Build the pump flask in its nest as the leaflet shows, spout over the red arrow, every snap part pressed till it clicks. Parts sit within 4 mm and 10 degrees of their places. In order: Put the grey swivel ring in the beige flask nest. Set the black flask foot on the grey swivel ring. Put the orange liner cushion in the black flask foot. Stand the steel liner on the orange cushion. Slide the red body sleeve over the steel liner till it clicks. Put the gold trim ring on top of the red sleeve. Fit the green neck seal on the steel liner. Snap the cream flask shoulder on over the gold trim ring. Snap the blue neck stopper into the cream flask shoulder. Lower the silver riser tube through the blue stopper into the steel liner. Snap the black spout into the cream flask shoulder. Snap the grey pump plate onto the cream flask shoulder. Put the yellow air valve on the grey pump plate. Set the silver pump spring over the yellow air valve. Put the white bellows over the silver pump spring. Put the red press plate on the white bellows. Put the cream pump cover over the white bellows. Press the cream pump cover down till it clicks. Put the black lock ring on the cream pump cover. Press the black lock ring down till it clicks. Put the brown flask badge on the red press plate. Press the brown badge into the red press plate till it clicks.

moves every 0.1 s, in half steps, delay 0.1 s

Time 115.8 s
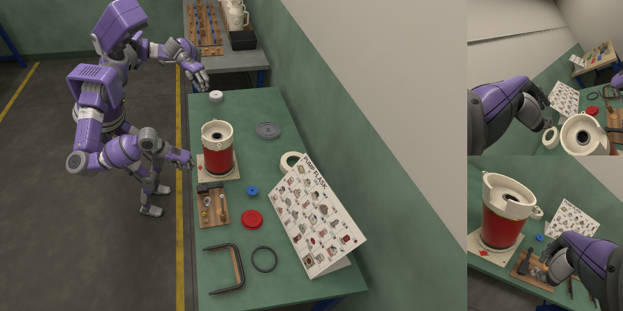C548 R446723431501600500600499506017t515531624i524563626m506563625r490541566e353701417 L465667499537586465437550559025t515473624i524433626m506434625r490460566e445680591

L502424574494514494500
L501436587495512496500
L501450594496508498500
L501462602496508498500e467494590
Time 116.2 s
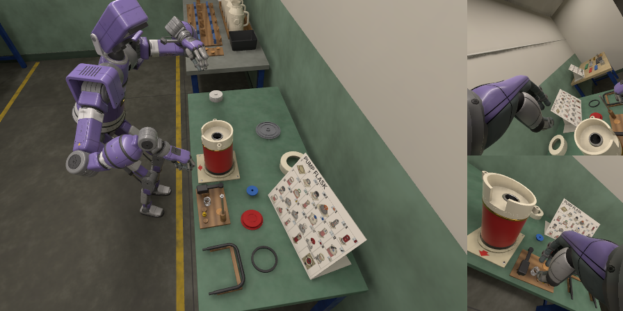C548 R446723431501600500600499506017t515531624i524563626m506563625r490541566e353701417 L465651516537583458445555563025t515473624i524433626m506434625r490460566e443675605

L502476603497506499500
L501490606500504500500
L500500604501504502500
L500510604
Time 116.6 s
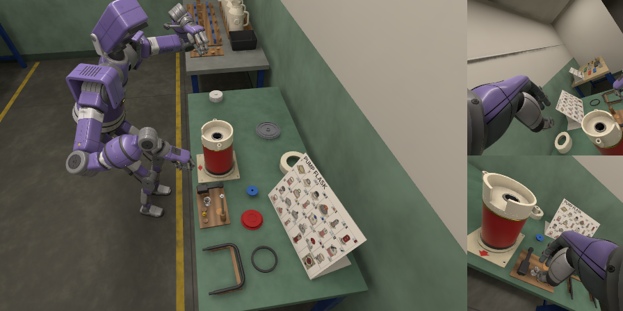C548 R446723431501600500600499506017t515531624i524563626m506563625r490541566e353701417 L464646539536582456449557564025t515473624i524433626m506434625r490460566e434675624

L502520608502500503500
L499528603505498504500
L499534603505496504500
L500542597506494506500
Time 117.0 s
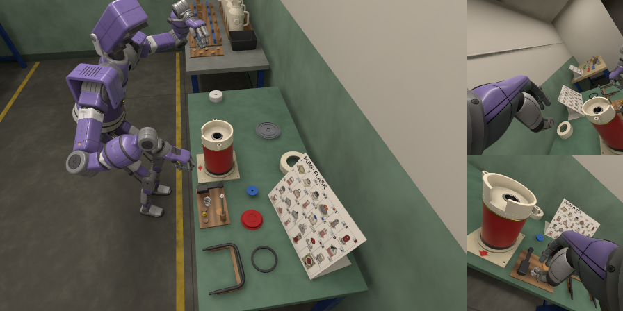C548 R446723431501600500600499506017t515531624i524563626m506563625r490541566e353701417 L464650562534583457447555565025t515473624i524433626m506434625r490460566e417679642

L500550597509494506500
L499554591509492506500e423520532
L497558589510490508500e442542513
L500562585511488510500
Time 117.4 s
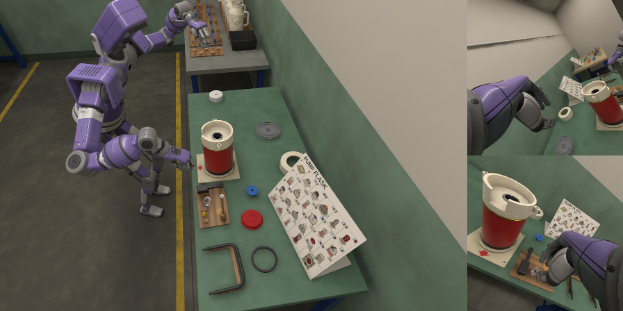C548 R446723431501600500600499506017t515531624i524563626m506563625r490541566e353701417 L463661582533587463442550564025t515473624i524433626m506434625r490460566e398683652

L499566584511488510500
L498568579510486512500
L497574578511484514500
L497578573514482515500
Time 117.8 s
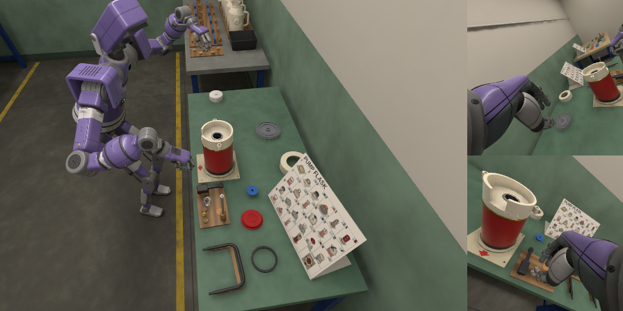C548 R446723431501600500600499506017t515531624i524563626m506563625r490541566e353701417 L462676601530591472433541561025t515473624i524433626m506434625r490460566e389695651

L497582570515480516500
L499586565513478518500
L498588560512476519500
L496588557513474520500
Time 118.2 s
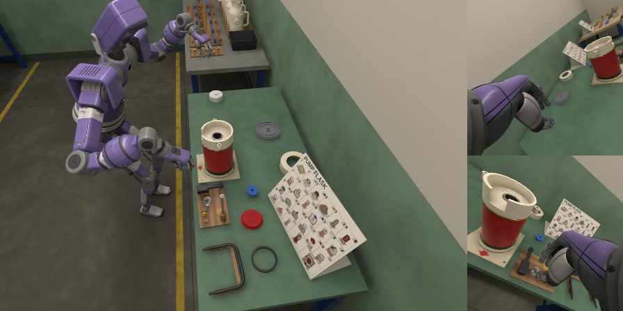C548 R446723431501600500600499506017t515531624i524563626m506563625r490541566e353701417 L461694616522596484420527554025t515473624i524433626m506434625r490460566e381704648

L495590553513474520500
L497590547513474520500
L497590540512474523500
L498572527509478518500
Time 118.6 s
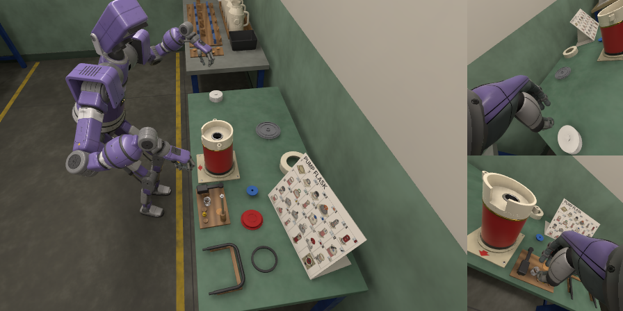C548 R446723431501600500600499506017t515531624i524563626m506563625r490541566e353700417 L459714628509600496408510538025t515473624i524433626m506434625r490460566e374709646

L499554517506484513500
L498528508503492508500
hold
hold
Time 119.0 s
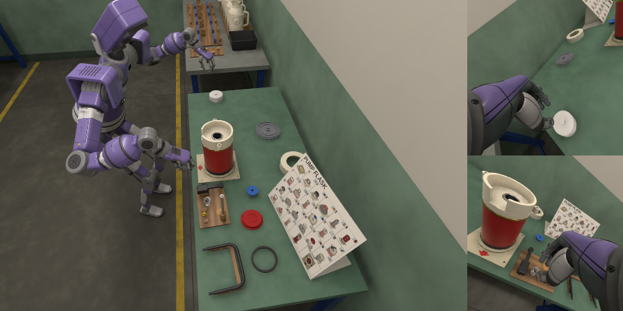C548 R446723431501600500600499506017t515531624i524563626m506563625r490541566e353700417 L458723631500600499404500529025t515473624i524433626m506434625r490460566e371710646

L499500498
B501500499
B508498493
B521495483
B535492472
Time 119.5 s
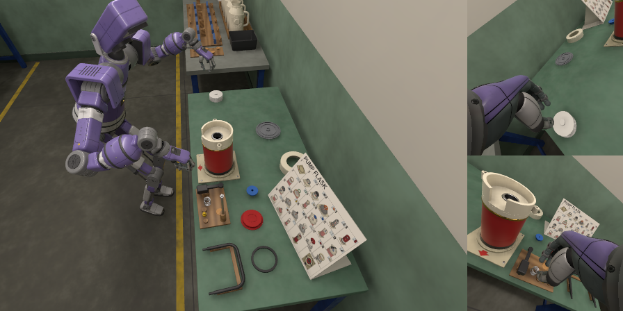C548 R446722430501600500600499505017t515531624i524563626m506563625r490541566e353700417 L459723630500600499405501530025t515473624i524433626m506434625r490460566e373710645

B546489462
B554486455
B557485452
B554486455
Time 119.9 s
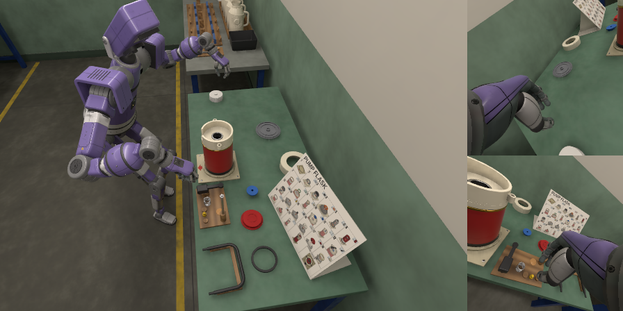C548 R452723413501600500600499494017t515531624i524563626m506563625r490541566e358701410 L487723610500600499408500540025t515473624i524433626m506434625r490460566e402710635

B547488461
B537491468
B524494479
B510498492
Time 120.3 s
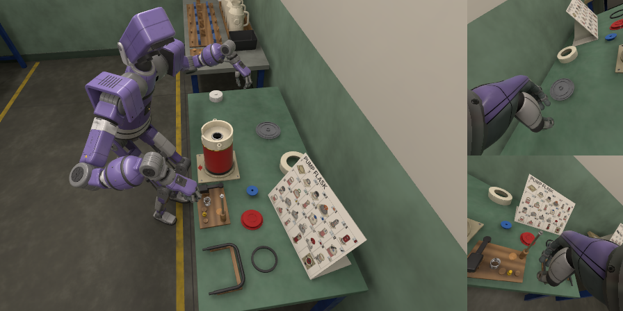C548 R457723392501600500598499482017t515531624i524563626m506563625r490541566e363701401 L515723584500600500414500551025t515473624i524433626m506434625r490460566e434710619

hold
hold
hold
hold
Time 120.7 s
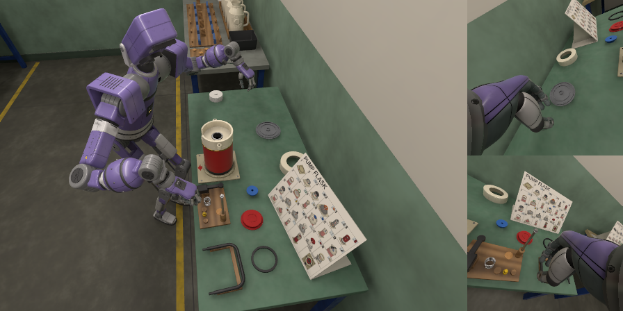C548 R457723390501600500598499481017t515531624i524563626m506563625r490541566e363700400 L518723581500600499415500552025t515473624i524433626m506434625r490460566e438710617

hold
hold
hold
R519492507498496494500t500494500i499506499m500506500
